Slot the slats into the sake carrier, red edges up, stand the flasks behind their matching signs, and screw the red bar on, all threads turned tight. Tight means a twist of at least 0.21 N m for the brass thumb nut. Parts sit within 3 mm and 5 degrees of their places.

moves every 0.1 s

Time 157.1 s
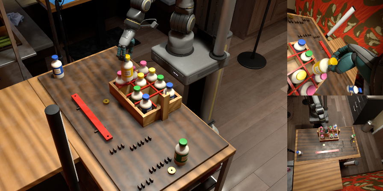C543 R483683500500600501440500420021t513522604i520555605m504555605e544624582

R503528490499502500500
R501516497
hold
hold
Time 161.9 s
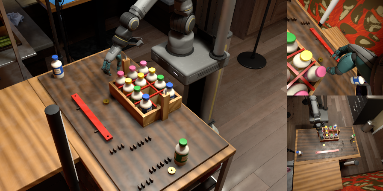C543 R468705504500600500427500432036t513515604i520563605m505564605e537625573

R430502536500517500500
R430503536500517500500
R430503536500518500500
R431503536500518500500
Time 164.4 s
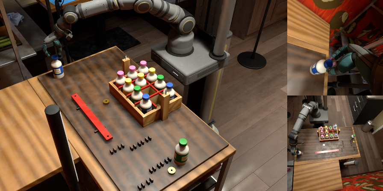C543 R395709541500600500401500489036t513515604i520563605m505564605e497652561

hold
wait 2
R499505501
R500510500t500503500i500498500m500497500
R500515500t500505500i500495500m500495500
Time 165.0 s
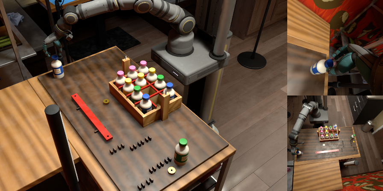C543 R395710541500600500401500489035t513515605i520563605m505563605e497652561

R500516500t500505500m500495500
R500512500t500505500i500495500m500495500
Rt500504500i500495500m500495500
Rt500502500i500495500m500495500
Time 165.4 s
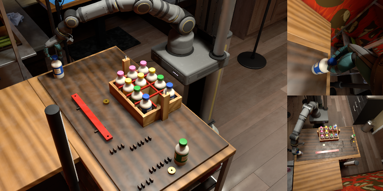C543 R395714541500600500401500489025t513520605i520557605m505557605e497653561

Rt500505499i500498500m500498499
Rt501516495i499494498m500494497
Rt503527490i498489496m499489495
Rt503529488i498487495m499487494
Rt503528489i498485495m499486494
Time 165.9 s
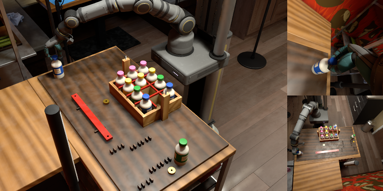C543 R395714541500600500401500489021t513523604i520556605m505556605e497653561

hold
hold
R499492500
R499484500
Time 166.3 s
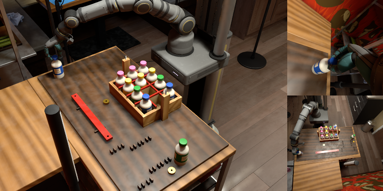C543 R395714541500600500401500489020t513523604i520556605m504556605e497653561

R501472499500499500500
R507463497500498500500
R521462490500494500500
R537466482500491500500e532467498
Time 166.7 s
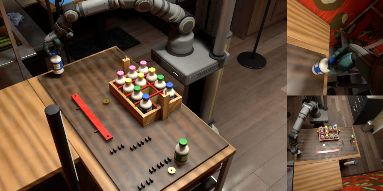C543 R397706540500600500401500488020t513523604i520556605m504556605e499650562

R551471474500487500500
R560474469500485500500
R564475468500484500500
R566475467500483499500
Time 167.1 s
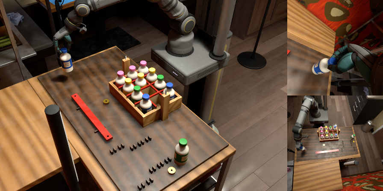C543 R413697532499600500403499474020t513523604i520556605m504556605e512638562

R567475466500483499500
R567475466500483499500
R567475466500483499500
R567475466500483499500
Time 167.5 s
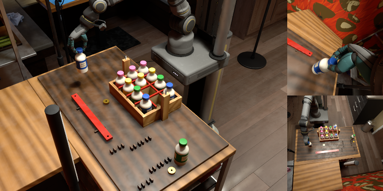C543 R433690521500600500410500457020t513523604i520556605m504556605e526630567

R567475466500483500500
R567476467500483500500t502528489
R567477466500483500500
R567479467500483499500
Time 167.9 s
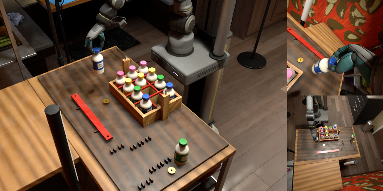C543 R453683511499600500418499442020t513523604i520555605m504556605e536626574

R567483466500483499500
R568488465500483499500
R569492465500483499500
R569496465500482499500
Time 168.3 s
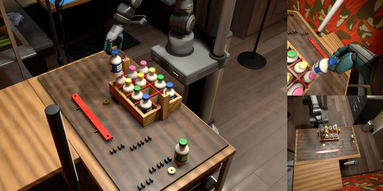C543 R474679501500600500430500429020t512523604i520555605m504556605e542624580

R569498465500482500500
R569500465500482500500
R568506465500483500500
R566513467500483499500
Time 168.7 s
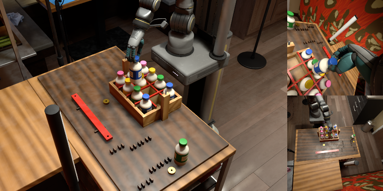C543 R495679490499600500444500417020t512523604i520555605m504556605e545624582

R561523469500484499500
R553530473500486499500
R538532481500490499500
R523530489
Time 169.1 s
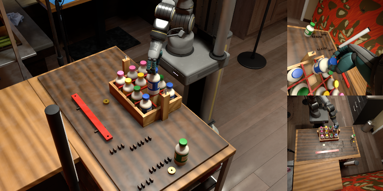C543 R512687481500600501458500409020t512523604i520555605m504556605e545624579

R511521495
hold
hold
hold
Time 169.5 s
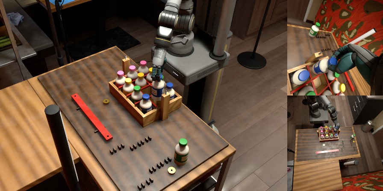C543 R515692480500600500460500409020t512523604i520555605m504556605e545624578

hold
hold
hold
hold
R498499501
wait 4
R499502501
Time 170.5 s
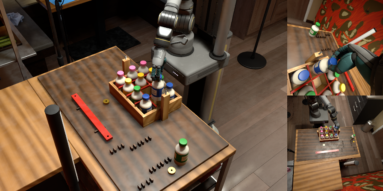C543 R515692480500600500460500409020t512523604i520555605m504556605e545624578

R500506501
R500515501
R500523500
R499531500
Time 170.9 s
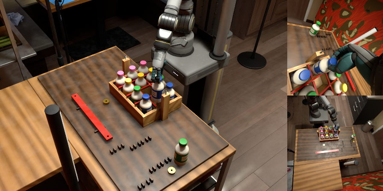C543 R515695480500600500460500409020t512523604i520555605m504556605e544625577

R499535500
R499534501
R500530501
R500524501
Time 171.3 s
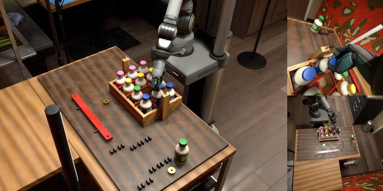C543 R515706480500600501460501409020t512523604i520555605m504556605e543625573

R500517500
R499511500
R499507501t501521493i498488497m500490497
R499504501t500507498i499496499m500497499
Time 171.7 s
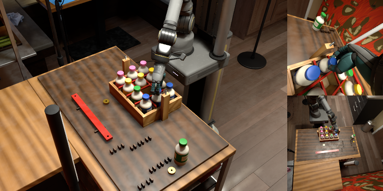C543 R515711480500600500460501409020t512523604i520555605m504556605e542626571

Rt500499500i500501500m500501500
Ri500501500
Rt501499500i500502500m500502500
R499501500t500499500i500503500m500502500
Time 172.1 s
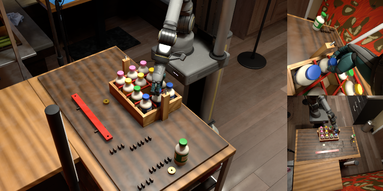C543 R515712480500600500460500409025t512520604i520557605m504557605e542626571

Rt500495500i500506500m500506500
Rt500494500i500506500
Ri500504500m501504500
Rt501498500
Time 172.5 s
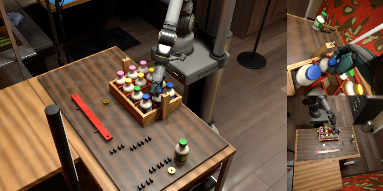C543 R515712480500600500460500409035t512515604i520563605m504563605e542626570

Rt501500500
R499498500t500501500
R499490500t500501500
R499479500
R499462501
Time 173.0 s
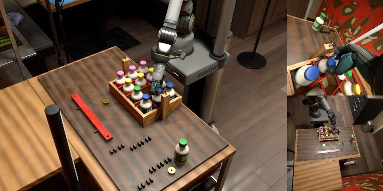C543 R515710480500600500460501409036t513515604i520564605m505563605e542625571

R499450501
R499449501
R499457501
R499472500
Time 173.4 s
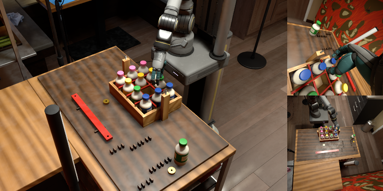C543 R515694480500600500460500409036t513515604i520564605m505564605e544625577

R499485500
hold
hold
hold
hold
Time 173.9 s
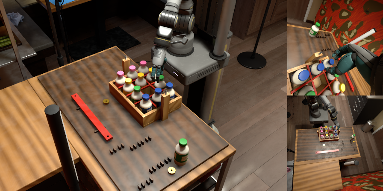C543 R515692480500600500460500409036t513515604i520564605m505564605e545624578

B500503500
B500512500
R500500500 B500526500
B500540500
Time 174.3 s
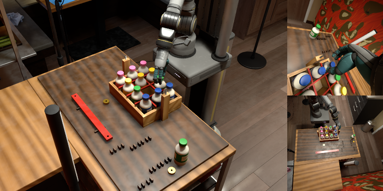C543 R518692476501600500460500409036t513515604i520564605m505564605e547624574

B500552500
B500560500
B500566501
B500568501
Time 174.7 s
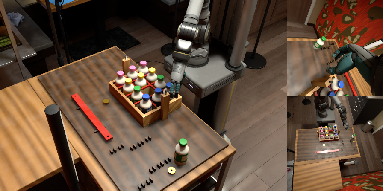C543 R531692458500600500460500408036t513515604i520564605m505564605e561624556

B500567500
B500562500
B500554500
B500543500
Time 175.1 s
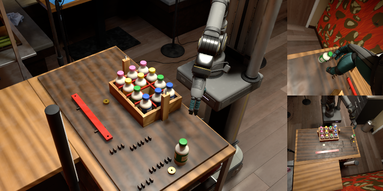C543 R548692436500600501460501408036t513515604i520564605m505564605e576624535

B501531500
B500517500
hold
hold
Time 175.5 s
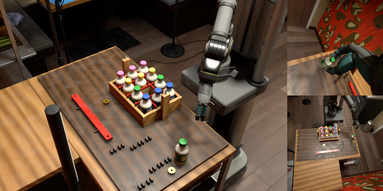C543 R551692431500600500460500408036t513515604i520564605m505564605e581624528

hold
hold
hold
hold
R498500500
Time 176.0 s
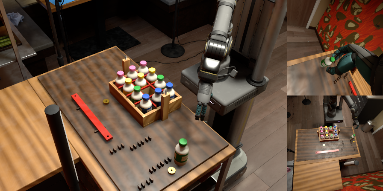C543 R551692431500600500460500408036t513515604i520564605m505564605e581624528

R494505496
R488511490
R478521481
R469529473
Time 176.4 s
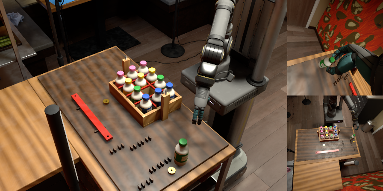C543 R547696428500600500460501408036t513515604i520564605m505564605e579625525

R464534469
R463536469
R470532475
R478526482499500501500
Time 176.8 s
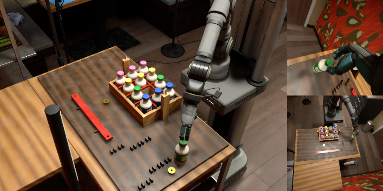C543 R537706419501600501460501408036t513515604i520564605m505564605e572629512

R488516490
hold
R497503499
hold
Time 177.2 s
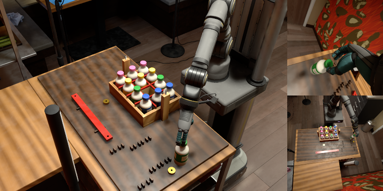C543 R535709417500600500460500408036t513515604i520564605m505564605e570631509

hold
hold
R499505501
R499510501t500503500i500497500m500497500
R499515501500500499500t500505500i500495500m500495500
